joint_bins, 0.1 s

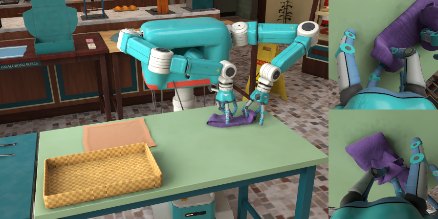R joints 94 3 -85 81 89 -77 17, 341 115 794, -1 0 -100, 18 98 0, 1, tips 0 8 118, 76 0 122, 0 22 121, -76 0 122. L joints 70 79 -89 129 -98 45 -16, 352 239 776, 6 -36 -93, 15 -92 36, 2, tips 0 25 122, 75 0 122, 0 10 117, -75 0 122. Torso joints 360. Base. Camera 1787 -373 1487, -91 13 -40, 16 99 -4

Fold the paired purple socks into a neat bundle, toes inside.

128 128 128 128 128 128 128 0 128 113 135 133 128 125 128 139 135 123 128 125 128 128 128 128 128 128 128 0 128 128 128 128 128 128 128 128 128 128 128 128 128 128 128 128
